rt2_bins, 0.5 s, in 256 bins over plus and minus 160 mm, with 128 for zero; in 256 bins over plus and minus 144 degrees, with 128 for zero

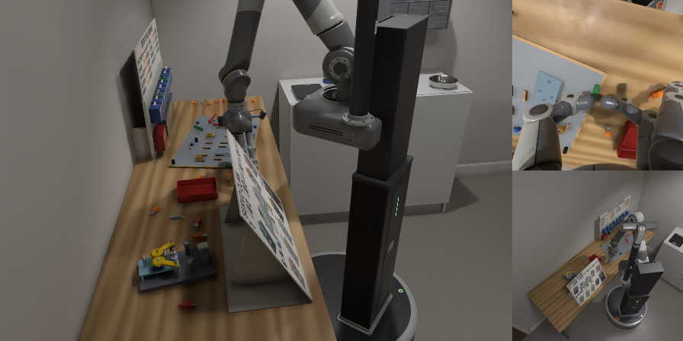R 356 184 918, 2 -2 -100, -75 66 -3, 9, tips 0 -18 158, 30 120 161, 0 15 160, -30 125 157. Base. Camera -486 1220 1611, 52 -70 -50, -81 -58 -4

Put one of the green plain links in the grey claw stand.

0 131 130 122 130 127 124 225 128 125 128 128 129 128 128 131 129 128 128 128 128 128 128
